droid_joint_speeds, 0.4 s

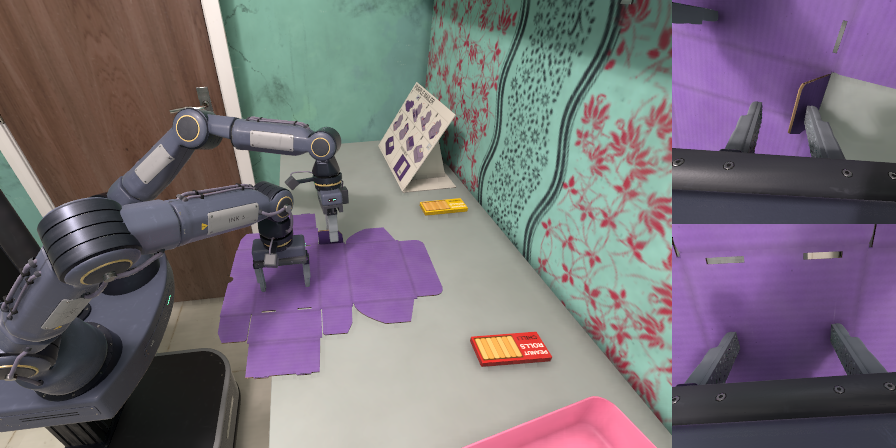R joints -6 46 29 82 -40 72 -44, 508 -43 815, 0 0 -100, -100 0 0, 91. L joints -12 55 5 45 -12 82 21, 632 68 864, 1 -21 -98, -7 98 -21, 42. Torso joints 353. Base. Camera 588 -649 1402, 6 81 -58, 99 -11 -4

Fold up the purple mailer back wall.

[0.00, 0.00, 0.00, 0.00, 0.00, 0.00, 0.00, 0.17, -0.04, 0.16, 0.01, 0.05, -0.02, -0.16, -0.06, 0.62, 0.000, 0.000, 0.000, 0.000]
